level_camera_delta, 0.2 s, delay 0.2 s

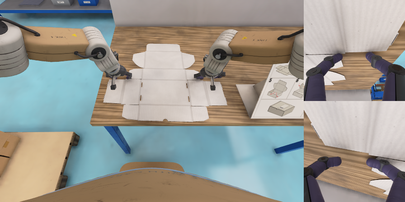R 293 529 480, 27 85 45, -96 24 13, 45, tips 0 -32 130, 0 30 131. L -158 521 474, 0 89 46, -100 0 0, 47, tips 0 31 146, 0 -32 147. Base. Head 0 57. Camera 537, 0 84 54, 100 0 0

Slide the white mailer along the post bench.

R467503434487500500505t500500500i500504501 L466501435488501501501t500501500i500499500 B500500500
